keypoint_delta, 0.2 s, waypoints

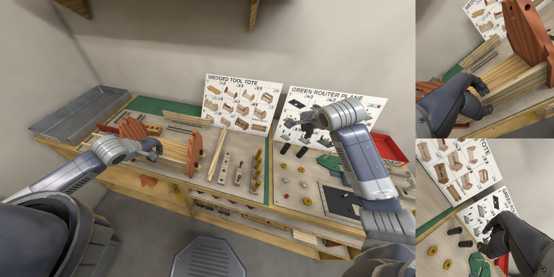R 398 412 392, 35 94 3, 11 -7 99, 11, tips 15 29 124, 15 66 125, 7 43 74, -10 40 66, -21 39 59. L -226 515 346, 1 100 4, -22 4 -97, 26, tips 15 -26 125, 24 -67 125, 6 -67 125, -10 -41 64, -22 -40 58. Base. Head 9 49. Camera 624, 0 75 66, 100 0 0

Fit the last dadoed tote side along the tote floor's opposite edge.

R500500500499500495500500504t500500500i499500500m500500500l500500500 L500483501499500495501499504t500500500i500500500m500500500r500500501l500500501 B500500500
